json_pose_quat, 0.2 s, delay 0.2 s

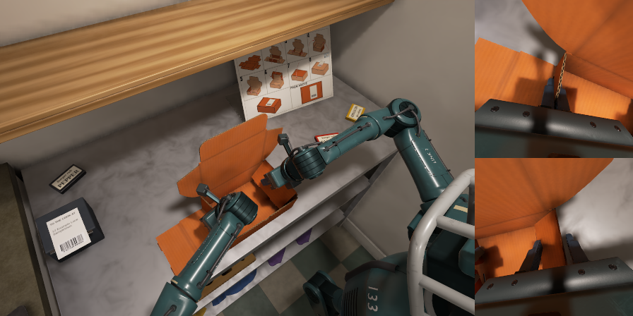R 477 -87 61, 47 -7 -88, -13 -99 1, 47. L 519 117 18, 51 4 -86, 6 -100 -1, 2. Base. Camera 218 325 751, 44 -44 -79, -67 -74 4
{"right": {"position": [0.477, -0.087, 0.061], "rotation": [0.020, 0.968, -0.061, 0.243], "gripper": 0.047}, "left": {"position": [0.519, 0.117, 0.018], "rotation": [0.011, -0.965, -0.029, -0.262], "gripper": 0.002}, "base": [0.000, 0.000, 0.000]}

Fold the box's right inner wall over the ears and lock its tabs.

{"right": {"position": [0.478, -0.087, 0.034], "rotation": [0.021, 0.968, -0.060, 0.241], "gripper": 0.034}, "left": {"position": [0.517, 0.115, 0.007], "rotation": [0.010, -0.963, -0.028, -0.266], "gripper": 0.000}}
